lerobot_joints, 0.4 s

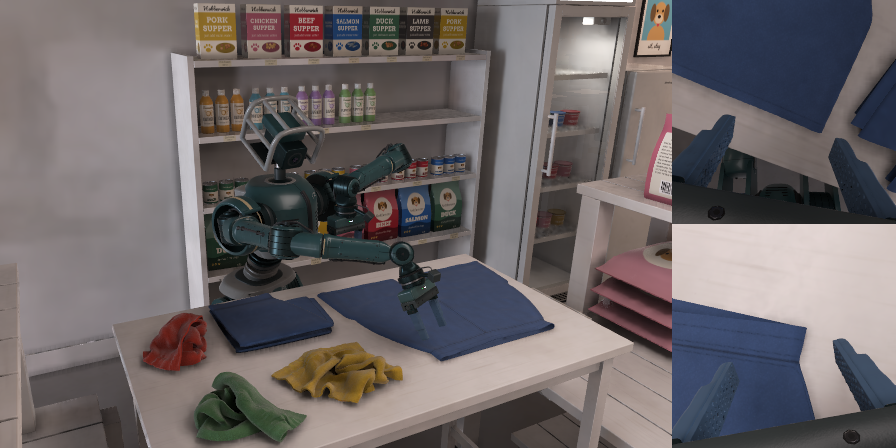R joints 101 21 -106 58 -94 62 -139, 702 -164 973, 50 0 -87, -1 -100 0, 80. L joints 123 10 -96 105 -59 82 -104, 324 -32 1048, 0 0 -100, -26 -97 0, 80. Torso joints 345. Base. Camera 1330 -1402 1723, -57 75 -33, 79 61 1
{"right_j1.pos": 100.9, "right_j2.pos": 20.8, "right_j3.pos": -105.7, "right_j4.pos": 58.2, "right_j5.pos": -94.3, "right_j6.pos": 61.7, "right_j7.pos": -138.7, "right_grip.pos": 73, "left_j1.pos": 122.9, "left_j2.pos": 10.4, "left_j3.pos": -96.4, "left_j4.pos": 105.2, "left_j5.pos": -58.8, "left_j6.pos": 82.5, "left_j7.pos": -104.2, "left_grip.pos": 73, "t1.pos": 345.4, "forward.pos": 0.0, "left.pos": 0.0, "turn_left.pos": 0.0}

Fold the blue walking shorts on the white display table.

{"right_j1.pos": 99.0, "right_j2.pos": 19.2, "right_j3.pos": -105.7, "right_j4.pos": 55.1, "right_j5.pos": -94.4, "right_j6.pos": 60.3, "right_j7.pos": -139.8, "right_grip.pos": 55, "left_j1.pos": 119.3, "left_j2.pos": 4.1, "left_j3.pos": -99.1, "left_j4.pos": 107.5, "left_j5.pos": -63.7, "left_j6.pos": 75.8, "left_j7.pos": -103.1, "left_grip.pos": 54, "t1.pos": 346.1, "forward.pos": -0.1, "left.pos": 0.2, "turn_left.pos": 0.0}
